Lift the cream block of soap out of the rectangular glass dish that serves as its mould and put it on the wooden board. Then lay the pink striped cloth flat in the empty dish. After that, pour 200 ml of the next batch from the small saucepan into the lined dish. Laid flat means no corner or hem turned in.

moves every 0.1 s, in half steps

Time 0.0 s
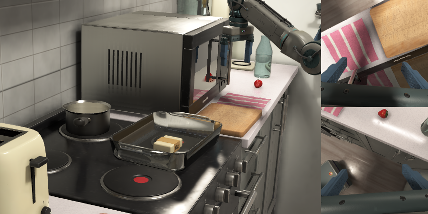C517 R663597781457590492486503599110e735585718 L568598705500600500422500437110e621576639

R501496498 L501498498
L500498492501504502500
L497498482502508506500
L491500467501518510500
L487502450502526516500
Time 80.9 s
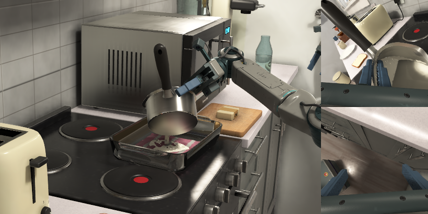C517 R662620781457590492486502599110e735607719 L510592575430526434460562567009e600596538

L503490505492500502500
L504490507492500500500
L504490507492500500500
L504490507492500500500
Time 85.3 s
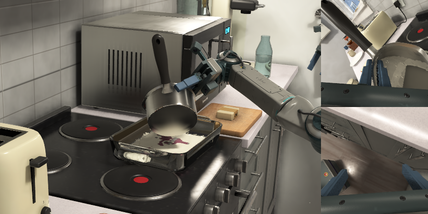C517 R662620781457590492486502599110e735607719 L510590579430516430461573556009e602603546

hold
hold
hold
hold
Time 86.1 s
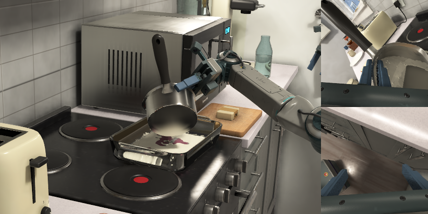C517 R662620781457590492486502599110e735607719 L510590579430516430461573556009e602603546

hold
hold
hold
hold
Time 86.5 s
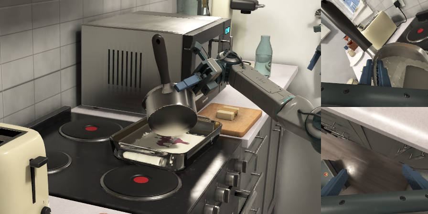C517 R662620781457590492486502599110e735607719 L510590579430516430461573556009e602603546

hold
hold
hold
hold
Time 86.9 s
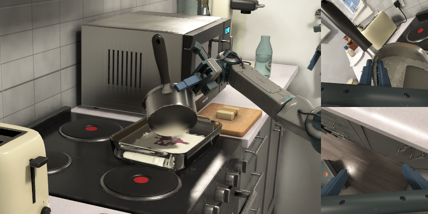C517 R662620781457590492486502599110e735607719 L510590579430516430461573556009e602603546

hold
hold
hold
hold
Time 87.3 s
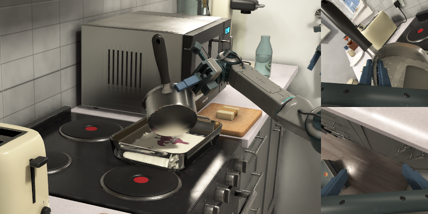C517 R662620781457590492486502599110e735607719 L510590579430516430461573556009e602603546

hold
hold
hold
hold
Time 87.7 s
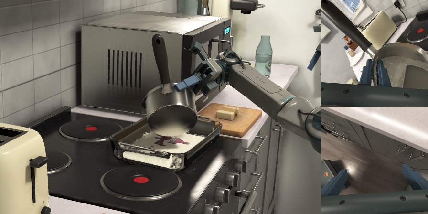C517 R662620781457590492486502599110e735607719 L510590579430516430461573556009e602603546

hold
hold
hold
hold
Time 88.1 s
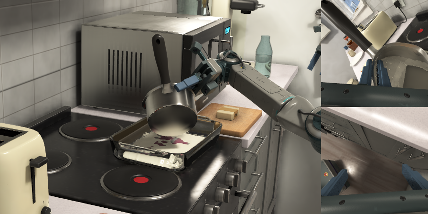C517 R662620781457590492486502599110e735607719 L510590579430516430461573556009e602603546

hold
hold
hold
hold
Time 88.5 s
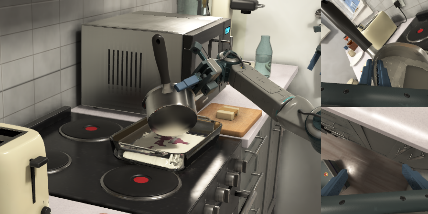C517 R662620781457590492486502599110e735607719 L510590579430516430461573556009e602603546

hold
hold
hold
hold
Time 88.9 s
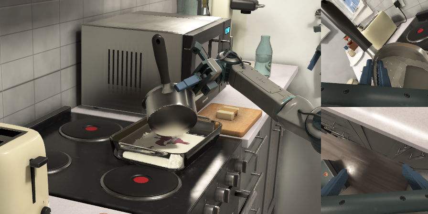C517 R662620781457590492486502599110e735607719 L510590579430516430461573556009e602603546

hold
hold
hold
hold
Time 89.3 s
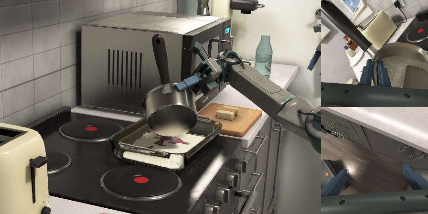C517 R662620781457590492486502599110e735607719 L510590579430516430461573556009e602603546

hold
hold
hold
hold
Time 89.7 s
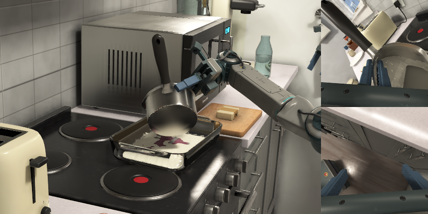C517 R662620781457590492486502599110e735607719 L510590579430516430461573556009e602603546

hold
hold
hold
hold
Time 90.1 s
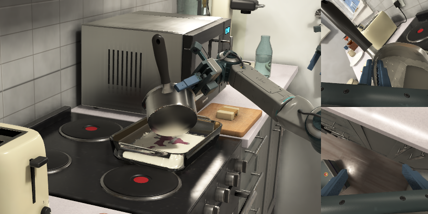C517 R662620781457590492486502599110e735607719 L510590579430516430461573556009e602603546

hold
hold
hold
hold
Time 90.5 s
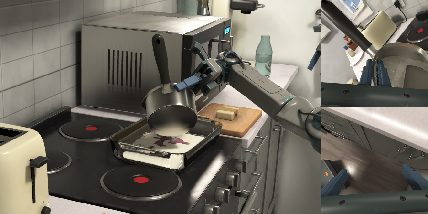C517 R662620781457590492486502599110e735607719 L510590579430516430461573556009e602603546

hold
hold
hold
hold
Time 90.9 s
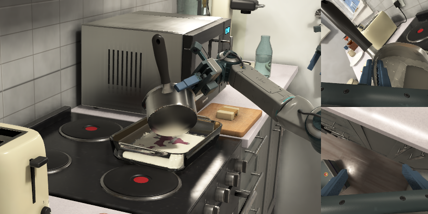C517 R662620781457590492486502599110e735607719 L510590579430516430461573556009e602603546

hold
hold
L505496497505500503500
L506498492511498503500
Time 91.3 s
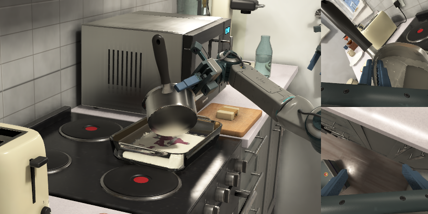C517 R662620781457590492486503599110e735607719 L510591579430517431461572557009e602602546

L509500487520498505500
L510500483528496505500
L511502480533496506500
L511502480535496505500
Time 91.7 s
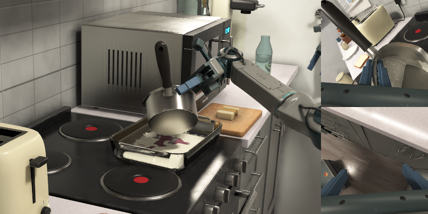C517 R662620781457590492486503599110e735607719 L511592576431526433458562567009e600598541

L511502480535496507500
L511502480533496508500
L512502482533496508500
L512504484533496506500
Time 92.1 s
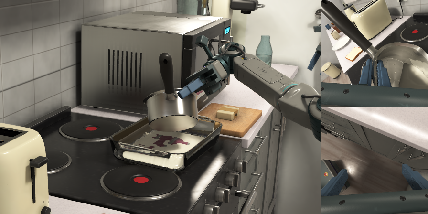C517 R662620781457590492486503599110e735607719 L512593573431536437455547576009e598590533

L513504488535496507500
L514506490535494507500
L515506496536492509500
L516508500536490509500
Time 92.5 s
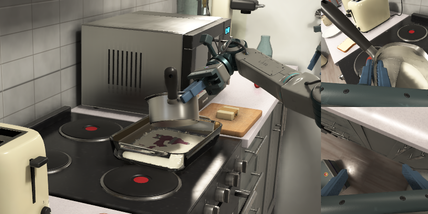C517 R662620781457590492486502599110e735607719 L513595572431544442452532582009e596581525

L518508504536490509500
L519508508536490509500
L517508510534490510500
L517510510534488510500
